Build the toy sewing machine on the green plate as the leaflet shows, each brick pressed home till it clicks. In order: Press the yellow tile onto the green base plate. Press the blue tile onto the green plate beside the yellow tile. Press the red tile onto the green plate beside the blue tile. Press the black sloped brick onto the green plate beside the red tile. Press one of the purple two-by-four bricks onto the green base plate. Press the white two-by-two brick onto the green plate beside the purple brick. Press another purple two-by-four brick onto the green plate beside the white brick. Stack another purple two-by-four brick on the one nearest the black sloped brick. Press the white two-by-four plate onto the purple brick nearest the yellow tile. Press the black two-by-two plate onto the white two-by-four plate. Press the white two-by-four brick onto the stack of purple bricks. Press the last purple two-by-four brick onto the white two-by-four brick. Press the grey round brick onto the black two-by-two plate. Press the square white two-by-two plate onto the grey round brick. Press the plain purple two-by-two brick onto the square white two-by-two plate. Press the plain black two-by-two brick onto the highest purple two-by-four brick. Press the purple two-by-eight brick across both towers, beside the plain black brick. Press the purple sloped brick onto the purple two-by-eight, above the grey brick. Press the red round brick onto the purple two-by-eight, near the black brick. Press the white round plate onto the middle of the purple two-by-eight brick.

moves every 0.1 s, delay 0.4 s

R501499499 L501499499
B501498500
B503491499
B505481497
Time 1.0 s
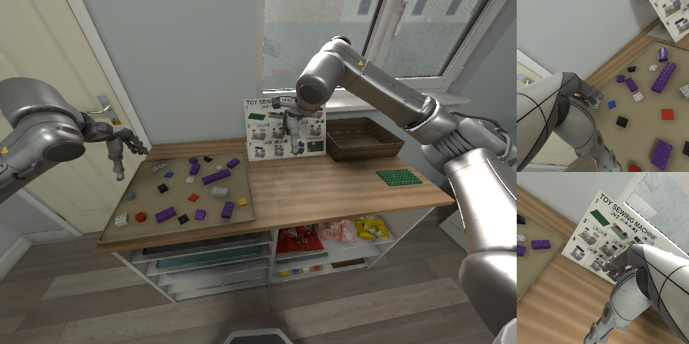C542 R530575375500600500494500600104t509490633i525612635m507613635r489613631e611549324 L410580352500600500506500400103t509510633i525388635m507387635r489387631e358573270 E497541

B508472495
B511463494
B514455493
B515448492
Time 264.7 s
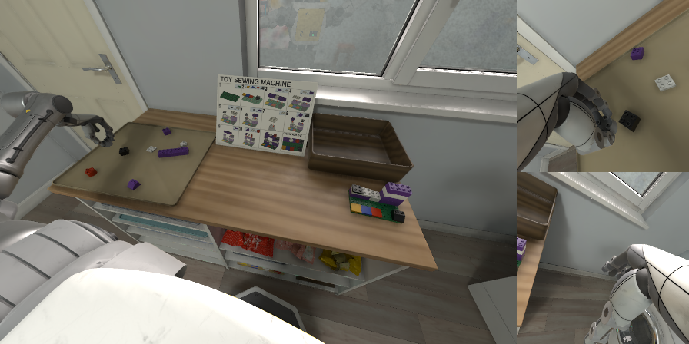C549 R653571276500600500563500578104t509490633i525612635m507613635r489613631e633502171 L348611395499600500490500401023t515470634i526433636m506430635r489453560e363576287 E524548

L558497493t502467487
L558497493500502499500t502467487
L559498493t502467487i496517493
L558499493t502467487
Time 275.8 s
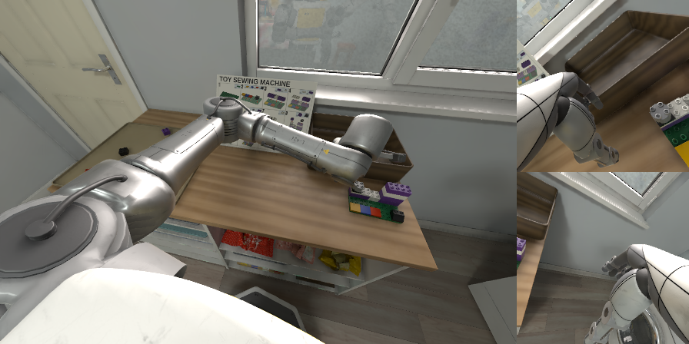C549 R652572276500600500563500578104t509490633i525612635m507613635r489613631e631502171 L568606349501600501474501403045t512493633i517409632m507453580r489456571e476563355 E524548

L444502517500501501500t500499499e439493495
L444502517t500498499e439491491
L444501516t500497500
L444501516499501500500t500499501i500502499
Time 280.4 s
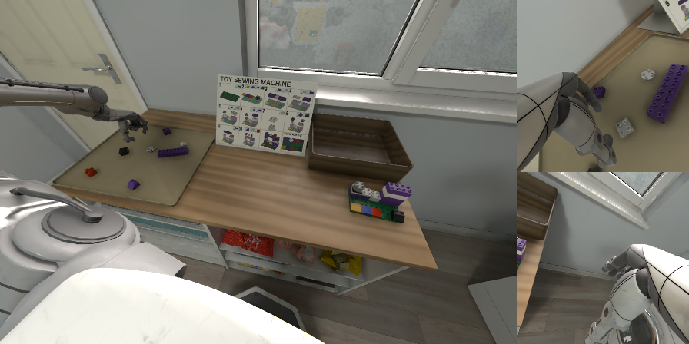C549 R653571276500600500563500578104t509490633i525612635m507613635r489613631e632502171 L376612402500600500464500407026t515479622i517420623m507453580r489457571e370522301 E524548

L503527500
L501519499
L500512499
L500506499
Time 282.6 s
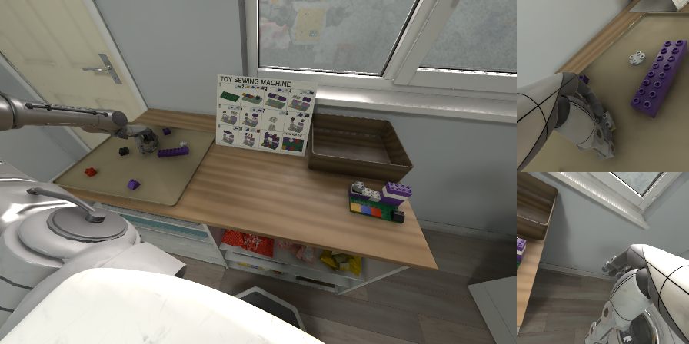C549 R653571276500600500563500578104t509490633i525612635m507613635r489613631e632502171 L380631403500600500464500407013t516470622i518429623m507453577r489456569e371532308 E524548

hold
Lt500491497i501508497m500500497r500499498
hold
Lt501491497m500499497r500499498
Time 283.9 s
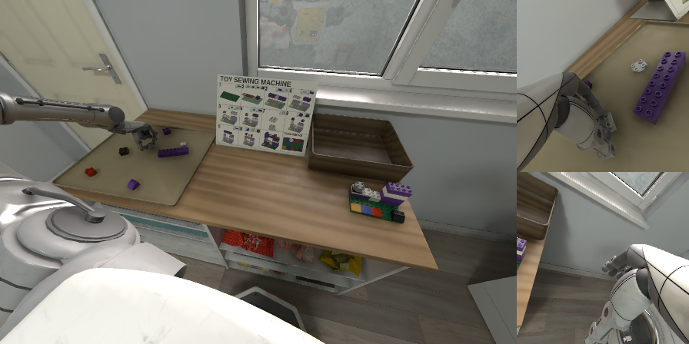C549 R653571276500600500563500578104t509490633i525612635m507613635r489613631e633502171 L382624403500600500464500407013t516470622i518429624m507451568r489454560e371529306 E524548

L555494484
L555496484t500491498
L555497484500499499500
L555497484
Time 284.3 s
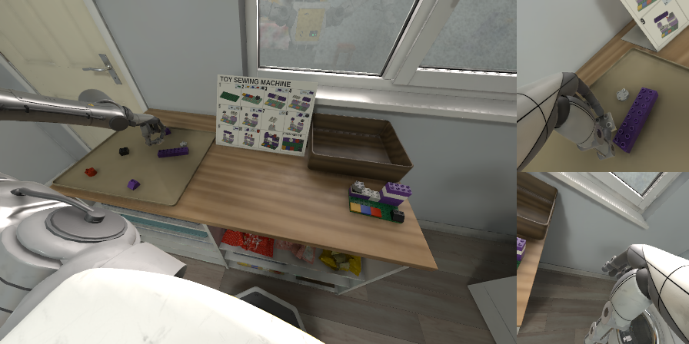C549 R653571276500600500563500578104t509490633i525612635m507613635r489613631e632502171 L400614397499600500465500406013t516470622i518429624m507451568r489454560e370521300 E524548

L555497484
L554498484
L554499484499499499500e508516523
L554499485e509519526
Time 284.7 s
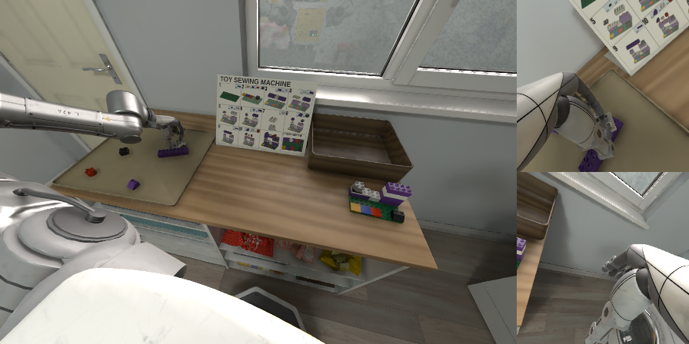C549 R653571276500600500563500578104t509490633i525612635m507613635r489613631e632502171 L423613391499600500466500406013t516470623i518429624m507451568r489454560e370522301 E524548

L555497485e514522530
L553500483500499500500
L554498484
L554498484
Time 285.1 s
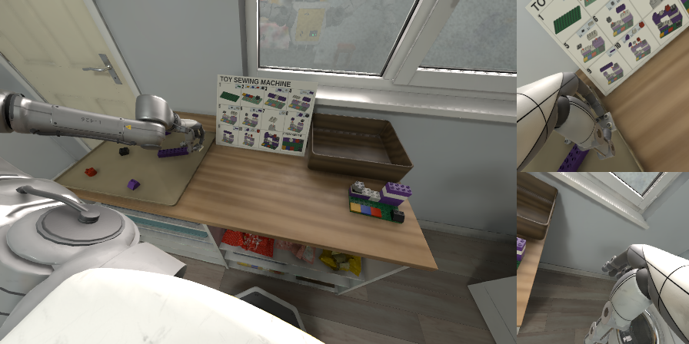C549 R653571276500600500563500578104t509490633i525612635m507613635r489613631e632502171 L446612385500600500467500406013t516470623i518429624m507451568r489454560e372528308 E524548

L554498484
L554498484
L554499484500499500500
L554498483e548525538
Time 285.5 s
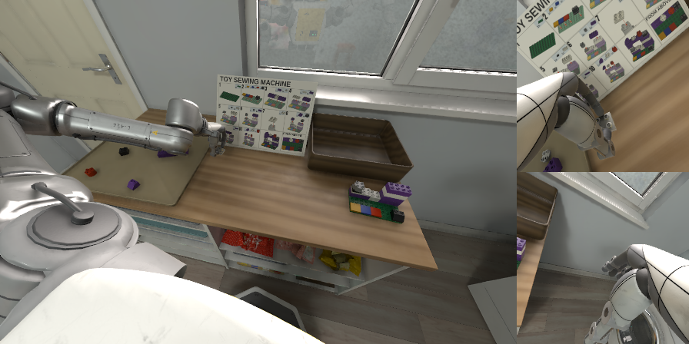C549 R653571276500600500563500578104t509490633i525612635m507613635r489613631e632502171 L469612378500600500468500405013t516470623i518429624m507451568r489454560e378538320 E524548

L554498483500499500500e551521535
L554497483e555518532
L553497483e558516528
L553497483500499500500e559516524
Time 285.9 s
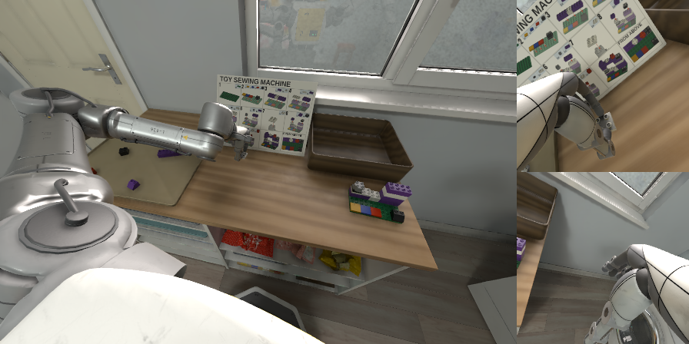C549 R653571276500600500563500578104t509490633i525612635m507613635r489613631e632502171 L492611372500600500469500405013t516470623i518429624m507451568r489454560e392550336 E524548

L553497483e561513520
L553497483e561508516
L553497483
L553497483
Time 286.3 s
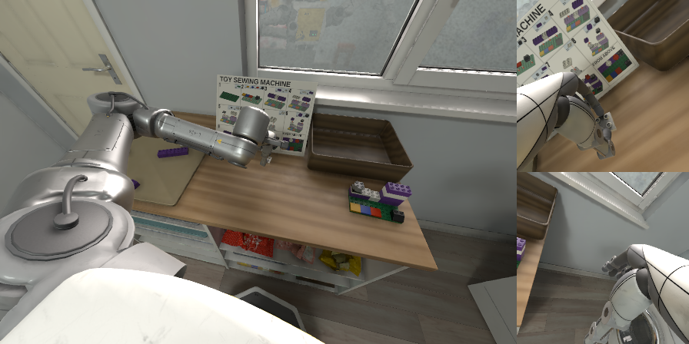C549 R653572276500600500563500578104t509490633i525612635m507613635r489613631e632501171 L514610365500600500470500405013t516470623i518429624m507451568r489454560e414558350 E524548

L553496483500499500500
L552496483e561503499
L552496483500499499500t500491497e558499496
L552496483t500491497e557499492
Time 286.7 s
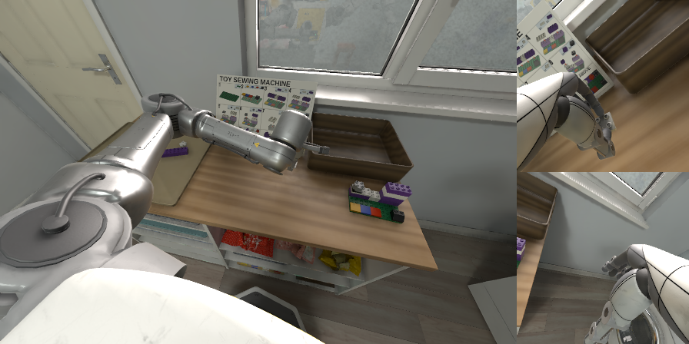C549 R652572276500600500563500578104t509490633i525612635m507613635r489613631e631501171 L537609358499600499470499404013t516470623i518429624m507451568r489454560e440562357 E524548

L552497483t500491497e555499489
L551497483501499499500t500491497e554497486
L548498484t500491497
L543501486t500491497
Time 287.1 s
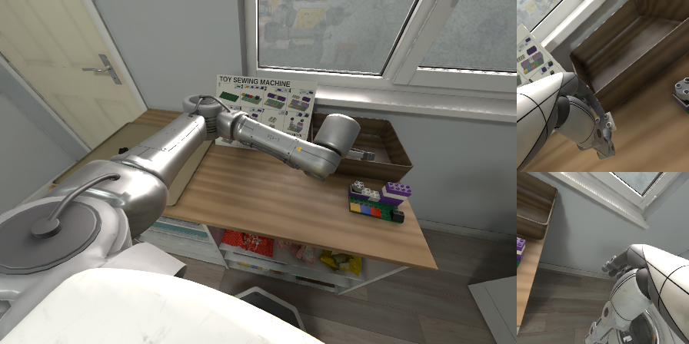C549 R652572276500600500563500578104t509490633i525612635m507613635r489613631e631501171 L560608351499600499472499404013t516470623i518429624m507451568r489454560e465563357 E524548

L534506489t500491498
L525510492t500492498
L515511495t500492498
L507511497t500491497
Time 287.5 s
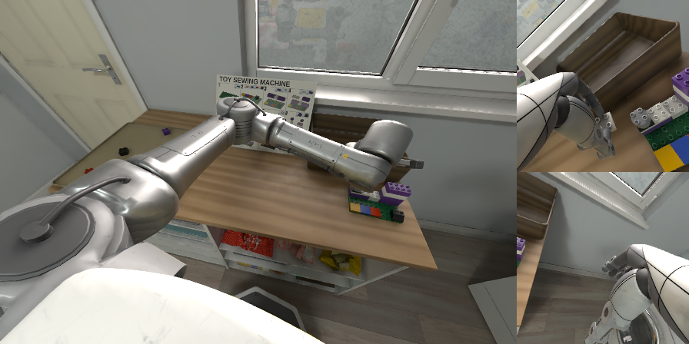C549 R652572276500600500563500578104t509490633i525612635m507613635r489613631e631501171 L581608344499600500473499404013t516470622i518429624m507451568r489454560e488562351 E524548

L502508499t500491497
Lt500491497
Lt500491497
Lt500491497
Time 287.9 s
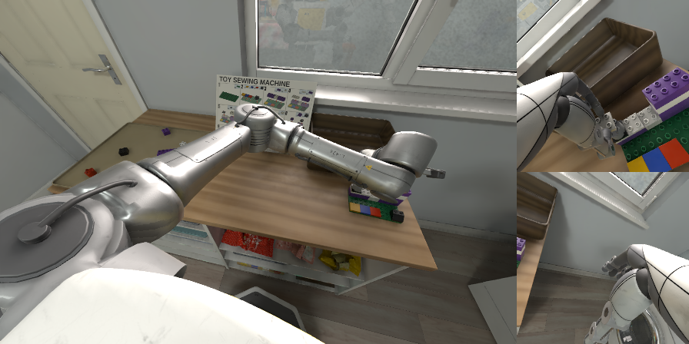C549 R652572276500600500563500578104t509490633i525612635m507613635r489613631e631501171 L591612341499600500473500404013t516470623i518429624m507451568r489454560e499564346 E524548

Lt500492497
Lt500492498
Lt500491498
Lt500491498
L498499499t500491497
L497499500t500491497
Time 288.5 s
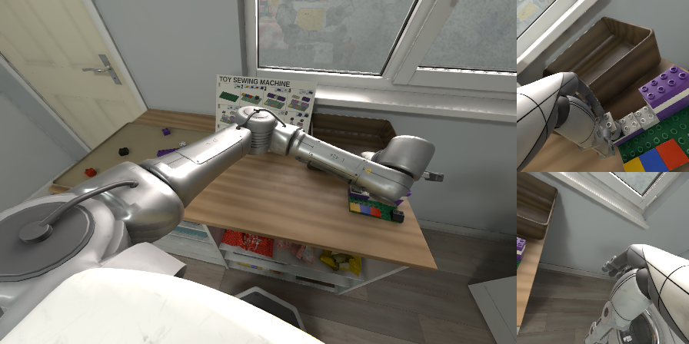C549 R652572276500600500563500578104t509490633i525612635m507613635r489613631e631501171 L592614341500600500473500404013t516470622i518429624m507451568r489454560e500566345 E524548

L497499500t500491497
Lt500492497
Lt500492497
Lt500492497
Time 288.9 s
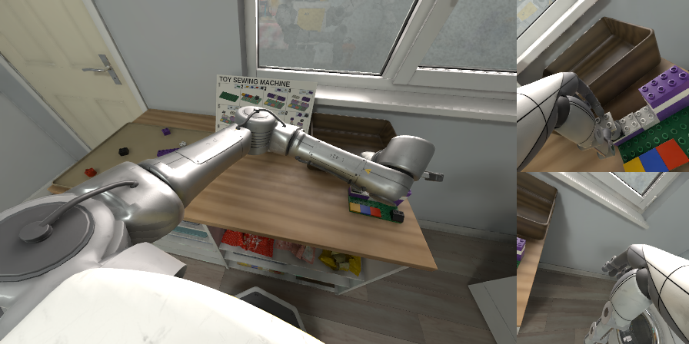C549 R652572276500600500563500578104t509490633i525612635m507613635r489613631e631501171 L592614341500600500473500404013t516470623i518429624m507451568r489454560e499566345 E524548

Lt500491498
L498500500499499497500t500491498
L497501500498498494500t500491498
L497501500498498493500t500491497
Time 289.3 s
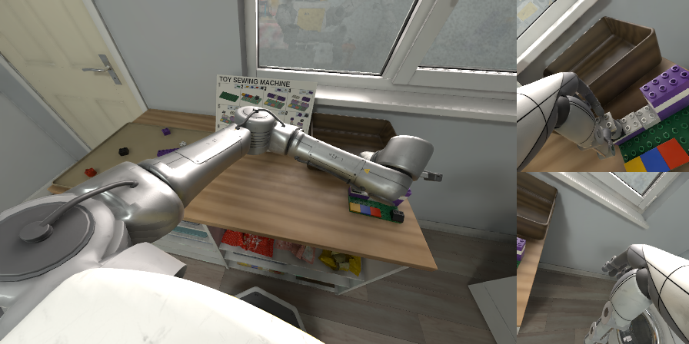C549 R652572276500600500563500578104t509490633i525612635m507613635r489613631e631501171 L591614341500600500473500404013t516470622i518429624m507451568r489454560e499566345 E524548

L497501500498498494500t500491497e492505503
L498502499498499496500t500491497
L499504500t500492497
L499506500t500492497
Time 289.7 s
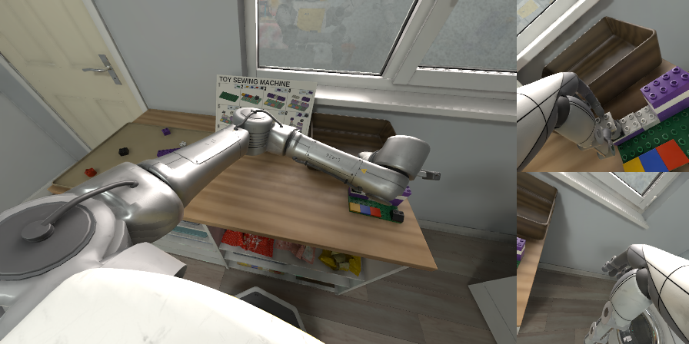C549 R652572276500600500563500578104t509490633i525612635m507613635r489613631e631501171 L591614341504600499474500403013t516470623i518429624m507451568r489454560e497567346 E524548

L499507499t500494498i501506498
L499504499t500498500i500502500
Lt500500501i500499500
Lt500501500
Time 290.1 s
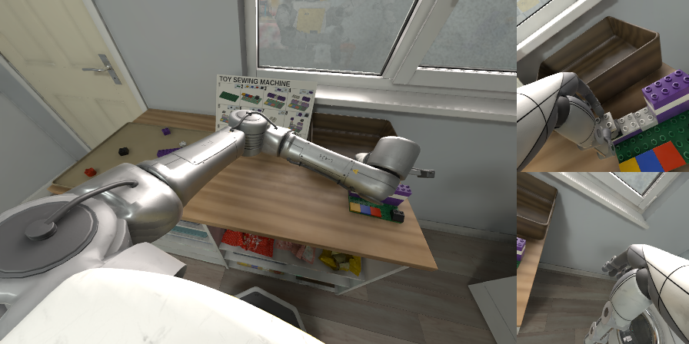C549 R652571276500600500563500578104t509490633i525612635m507613635r489613631e631501171 L591615341510599496476499403013t516470623i518429624m507451568r489454560e495569347 E524548

Li500498500
Lt500502500
Lt499504500i499496500
hold
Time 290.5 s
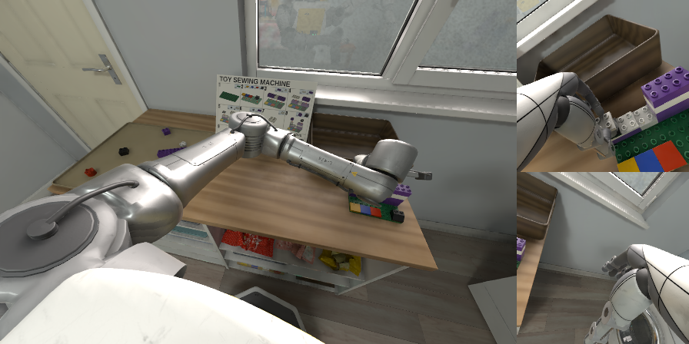C549 R652571276500600500563500578104t509490633i525612635m507613635r489613631e631501171 L591617341510599496476499403014t516470622i518429624m507451568r489454560e495570347 E524548

hold
L498497500i500501500m500501505r500502505
L498494500t500499500i500501500m500502508
L499490499m500502508r500501507
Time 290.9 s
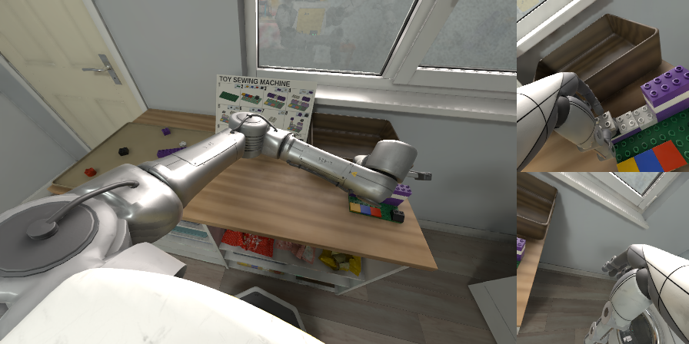C549 R652571276500600500563500578104t509490633i525612635m507613635r489613631e631501171 L591617341509599496476499403017t516472622i518427623m507451568r489454560e495570346 E524548

L499487499t500498500i500501500m500501508r500501507
L500490499501500502500t501495500i501505500
L500495499502500505500t501492500i501508500
L500498499502500507500
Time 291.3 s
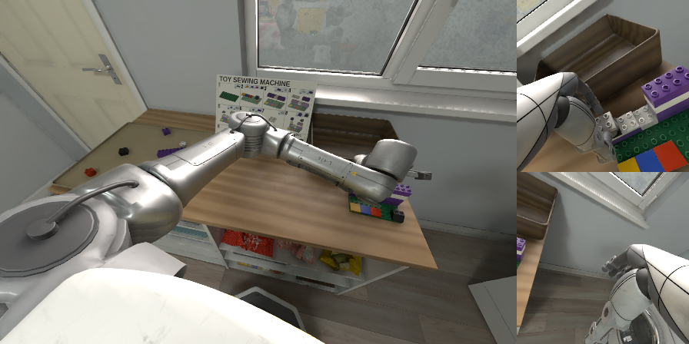C549 R652571276500600500563500578104t509490633i525612635m507613635r489613631e631501171 L591617341510599496476499403019t516474622i517425623m507452572r489455564e495570347 E524548

L500499499502500507500t500497499i500503499
L500501499t500499500i500501500
L499503500t500497500i500503500
L498505500t500498500i500501500
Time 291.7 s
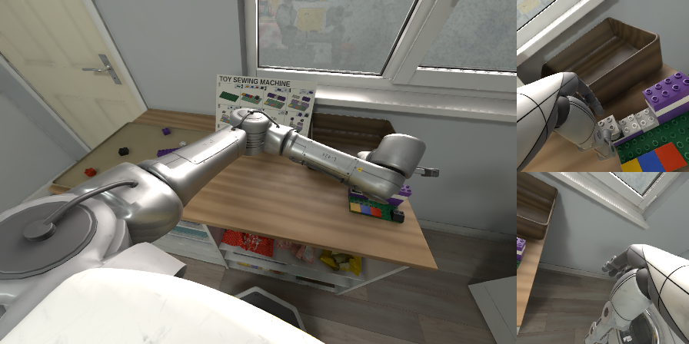C549 R652571276500600500563500578104t509490633i525612635m507613635r489613631e631501171 L591613341506600498476499403011t516469622i518430624m507454580r489456571e497567346 E524548

L498508500t500495499i501505498m500499498r500500498
L499509499t500498500i500502500m500499500r500500501e503502498
L499509499t500499500r500500501
L499512499t500497500i500502500m500500499r500500499
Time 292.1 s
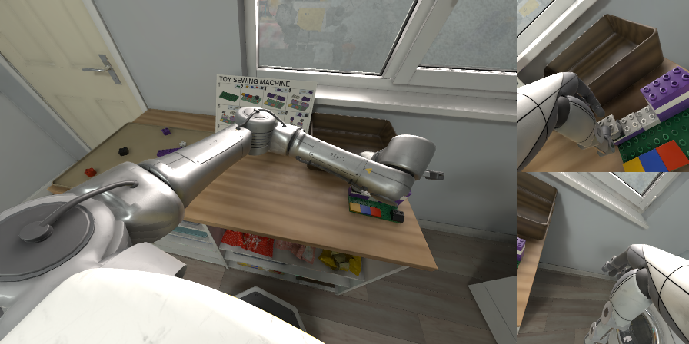C549 R652571276500600500563500578104t509490633i525612635m507613635r489613631e631501171 L591614341500600499476499403006t517466622i518433623m507454580r489456571e499566345 E524548

L499515499t500495499i501505499m500500496r500500497
L499514499t500495500r500500497
Lt500497501i500502501m500500497r500500497
Lt499498502m500500497r500500497
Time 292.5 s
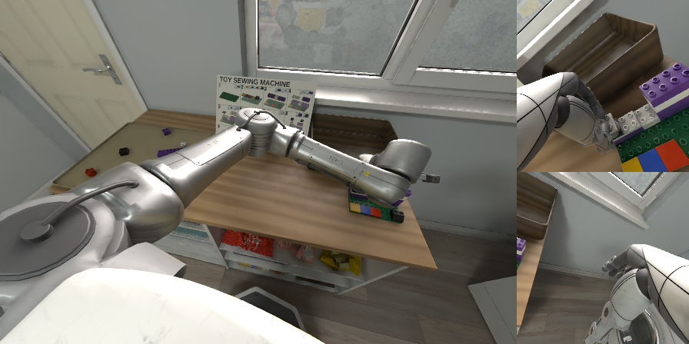C549 R652572276500600500563500578104t509490633i525612635m507613635r489613631e631501172 L592616341501600500476500403001t518462621i519437622m507453579r489456571e500567345 E524548

hold
L498511501t499498502m500500497r500500497
L498505501
L498500501t499498502m500500497r500499497
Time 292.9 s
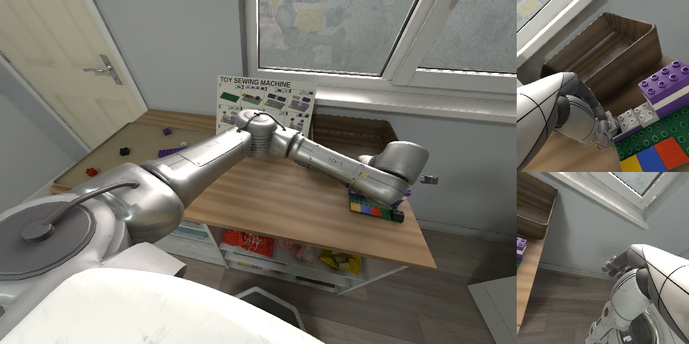C548 R653572276500600500563500578104t509490633i525612635m507613635r489613631e632502172 L592617342501600500476500403000t519458618i520442619m507453575r489456568e500568345 E524548

L498497500
L498496499t499499501i500501501m500500498r500499498
L498492499t498504501i499496501m500500501r500500501
L498487499t497514502i498486503m500502504r500501506
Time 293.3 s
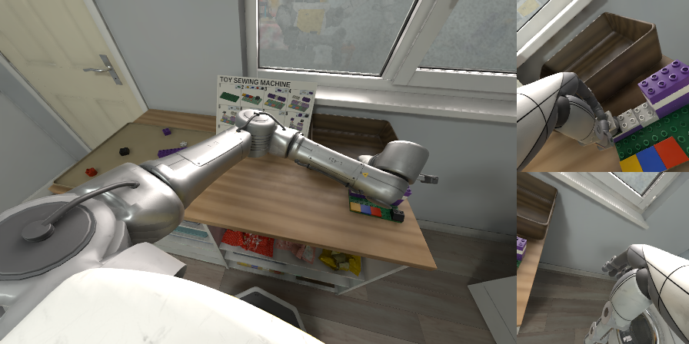C548 R653572276500600500563500578104t509490633i525612635m507613635r489613631e632502172 L592617342501600499476499403000t519458619i520442619m507453572r489456564e500568345 E524548

L499481499t496520501i497480502m499500508
L499478499t497517501i498484501m499500509r500501506
L499479500r500500504e503486501
L499484500r500500503
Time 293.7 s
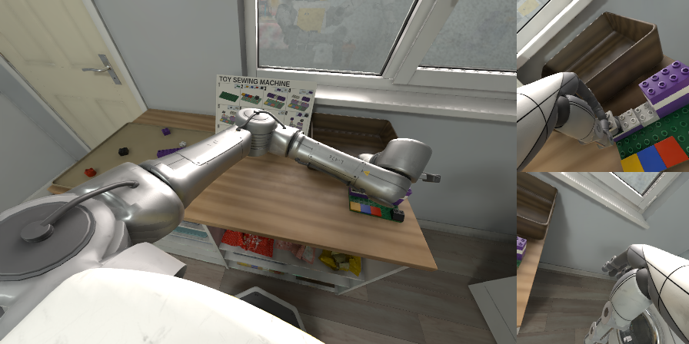C549 R652572276500600500563500578104t509490633i525612635m507613635r489613631e631501171 L591615341500600499476499403000t519457621i520441621m507453570r489455562e499567345 E524548

L499490500
L498496499
hold
hold
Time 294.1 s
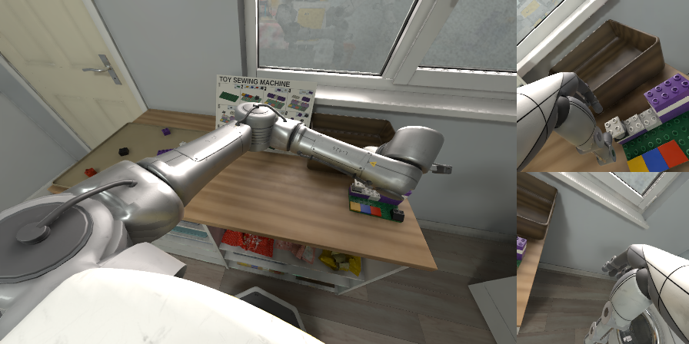C549 R652572276500600500563500578104t509490633i525612635m507613635r489613631e631501171 L591608341500600499476499403023t515477622i517421623m506453579r489457570e500562345 E524548

hold
Lt499502503i500495505m500500505
Lt497511509i502485511m499494524
Lt495522512i504475512m499470547
Lt495526508i505477507m500443547
Lt497520501i505488501m501447528
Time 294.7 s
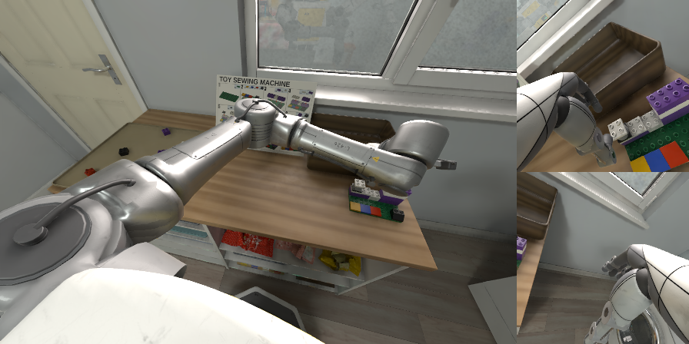C549 R652572276500600500563500578104t509490633i525612635m507613635r489613631e631501171 L591605341500600499476499403025t515478622i517421623m506453580r489456571e500561346 E524548

Li505493498m501463507
Lt499505499m501484500
Li502494498
Lm500497500
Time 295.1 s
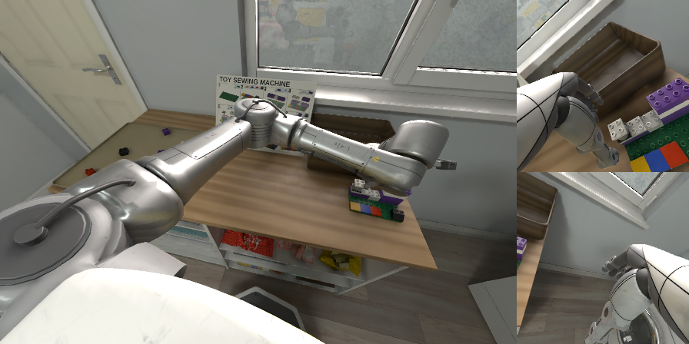C549 R652572276500600500563500578104t509490633i525612635m507613635r489613631e631501171 L591605341500600499476499403073t510499635i521394636m506426628r489456571e500561346 E524548

L498499500t500497501i501497499m500503500
L490499503500499500500t501494501i501500499m500507500
L480500508500498500500t501491500i500504499m500510500
L467500514500496500500t502490500i500506499m500510500e474493514
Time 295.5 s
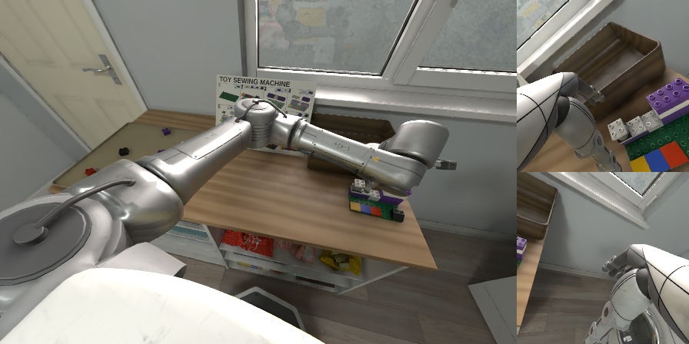C549 R652572276500600500563500578104t509490633i525612635m507613635r489613631e631501171 L591605341500600499476499403103t509511633i525392636m507388635r489456571e500561346 E524548

L456500518500495500500t502490500m500510500e464486518
L450500521500494500500t502490500i500505499m500511500e458487518
L447501522500494500500t502490500i500507499m500511500e456483516
L446501523500493501500t502489500i500510500m500511500e453483514
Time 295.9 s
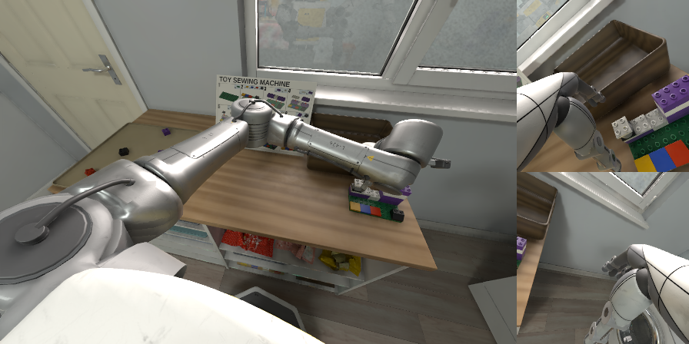C549 R652572276500600500563500578104t509490633i525612635m507613635r489613631e631501171 L587606343500600499477499403093t510504634i525395637m507395635r489456571e496561347 E524548

L446500523500493501500t502489500i500510500m500511500e451490511
L446501522500493501500t502490500i500511500m500505500e453499507
Re503502502 L447501522500493501500t500498500i500511500m500505500e451500505
L446502523500493500500t500498500i500505500e450499502
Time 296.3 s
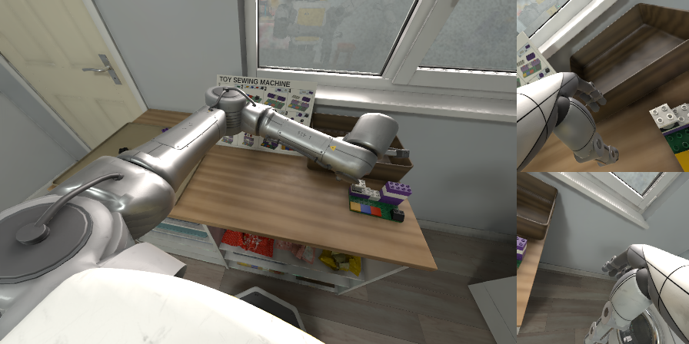C549 R652572276500600500563500578104t509490633i525612635m507613635r489613631e631501171 L568606351501600500485500401069t512491634i525403635m507408635r489456571e479556355 E524548

L446503523500494500500t500502500i500499500m501500500e450500499
L447499523500494501500t500495500i500501500m500502500r500500499e452496497
Re503504501 L447501522500493501500t500499500m500501500r499500500e452495494
L447502522500493501500i500501500m500501500r500500501e452495491
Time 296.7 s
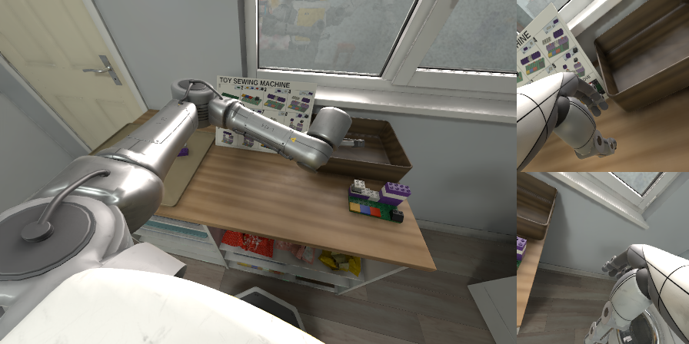C549 R652572276500600500563500578104t509490633i525612635m507613635r489613631e631501171 L546607361500600500495500400046t514480634i525417635m507418635r489456571e458554358 E524548

L447500522500493500500t500495500i500503500m500503500r500500499e454493489
L446503522500493500500t500499500i500501500m500499500r501500500e454495487
L447500523500493500500m500499500e456492484
L447500522500494500500r500500501e458493481
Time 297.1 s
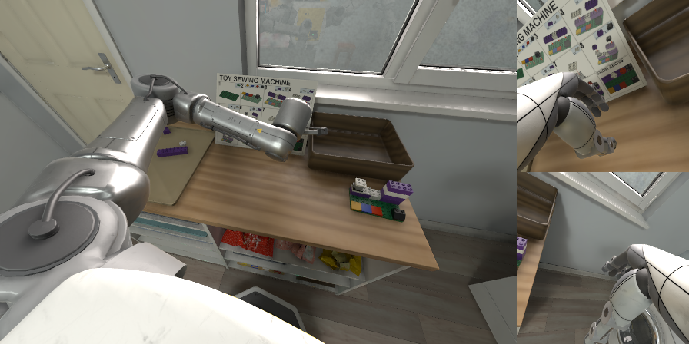C549 R652571276500600500563500578104t509490633i525612635m507613635r489613631e631501171 L524607370500600500504500400042t514478634i525419635m507420635r489457571e437551357 E524548

L447500522500494500500e459496480
L446502522500493501500
L447502522500493501500
L447502522501493500500
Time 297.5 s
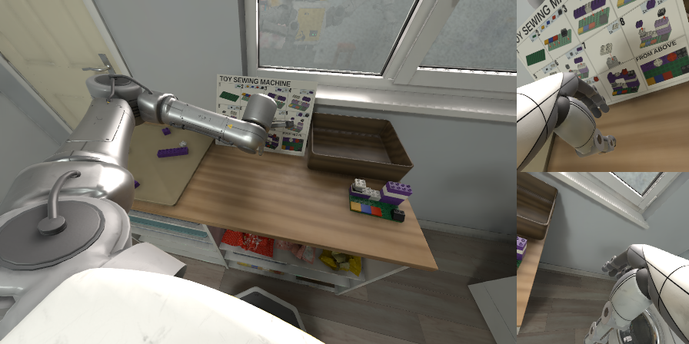C549 R653571276500600500563500578104t509490633i525612635m507613635r489613631e632502171 L502608380500600500514500401040t514477634i525421635m507420635r490457571e416549351 E524548

L447501522501493500500
L447500522501493500500
L447501522500493500500
L447501522500494500500e481488481
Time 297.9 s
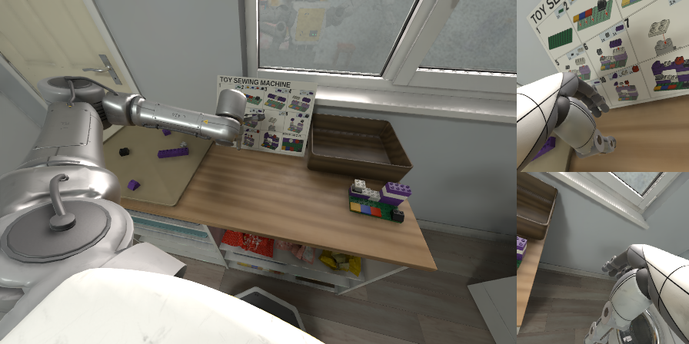C549 R653572276500600500563500578104t509490633i525612635m507613635r489613631e632502171 L481610390500600499524499403041t514478634i525421635m507420635r489456572e400547342 E524548

L448501522501494500500e484489483
L448500522501493500500e488491486
L447501522500493501500
L447501522500493501500
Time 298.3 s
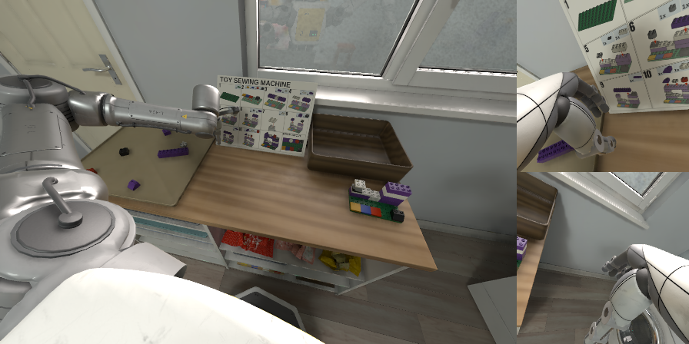C549 R653572276500600500563500578104t509490633i525612635m507613635r489613631e632502171 L459610399500600500533500406041t514478634i525421635m507420635r489456572e389543333 E524548

L448501522501493500500
L448501522501493500500
L447501521501493501500
L448500521501494501500
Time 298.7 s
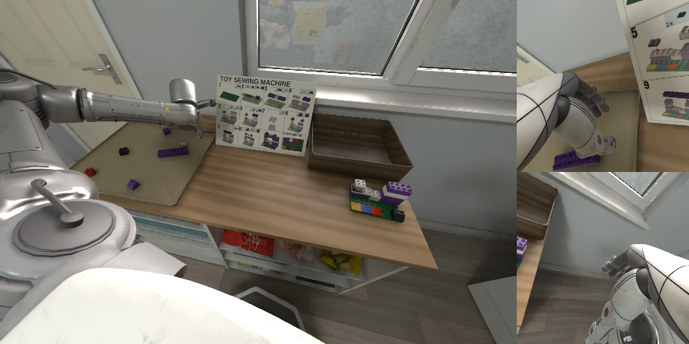C549 R653571276500600500563500578104t509490633i525612635m507613635r489613631e632502171 L437610409500600499542499409041t514478634i525421635m507420635r489456572e383538326 E524548

L450500521501494500500
L455500519501494500500
L461500517501495501500e504502505
L468500514501496501500
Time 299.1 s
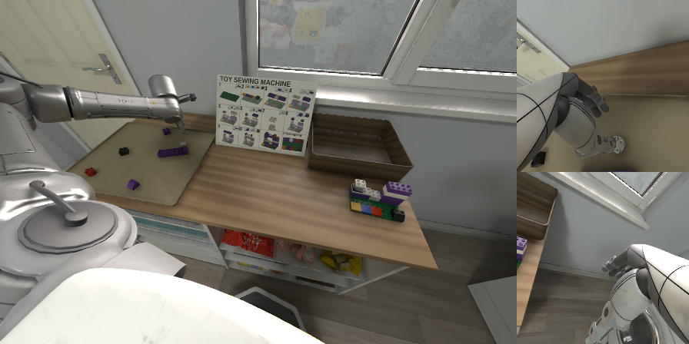C549 R653571276500600500563500578104t509490633i525612635m507613635r489613631e632502171 L414611419500600499551499414041t514478634i525421635m507420635r489456572e380537323 E524548

L474499511501497501500
L482500506
L489500504500499500500
L496499502500499500500
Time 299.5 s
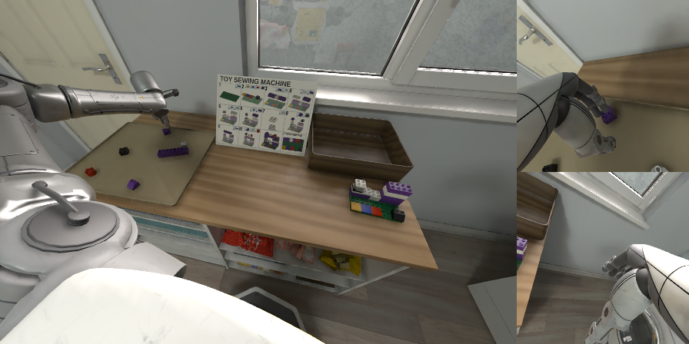C549 R653571276500600500563500578104t509490633i525612635m507613635r489613631e632502171 L395612427500600500557499418041t514478634i525421635m507420635r489456572e381539324 E524548

hold
L500498499
hold
hold
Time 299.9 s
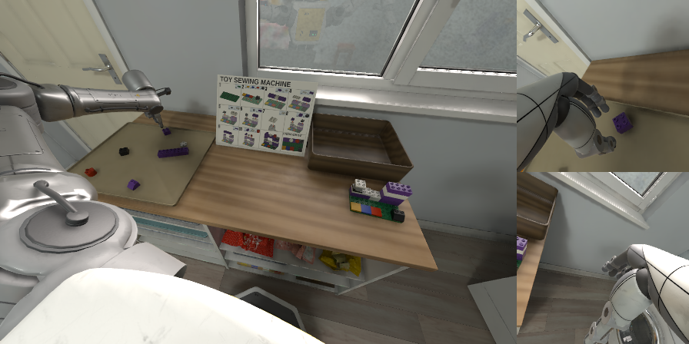C549 R653572276500600500563500578104t509490633i525612635m507613635r489613631e632502171 L386613431500600500560500420041t514478634i525421635m507420635r489456572e382540325 E524548

hold
L501499499
L502499498
hold
hold
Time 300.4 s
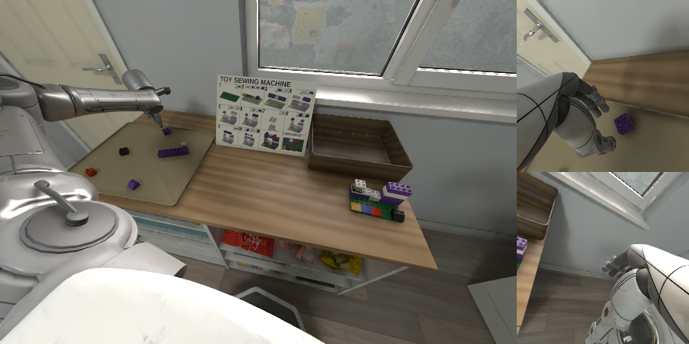C549 R653572276500600500563500578104t509490633i525612635m507613635r489613631e632502171 L386612431500600500560500420041t514478634i525421635m507420635r489456572e382540325 E524548

hold
L500503503
L500509508
L500517511501501500500
L501522512
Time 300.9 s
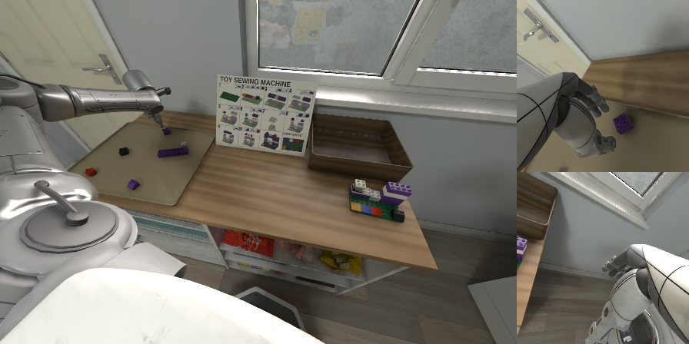C549 R653572276500600500563500578104t509490633i525612635m507613635r489613631e632502171 L386612431500600500560500420041t514478634i525421635m507420635r489456572e382540325 E524548

L500523509
L500521504t500498500i500502500m500502500
L500516500t501495500i500505500m500505500
L500510499
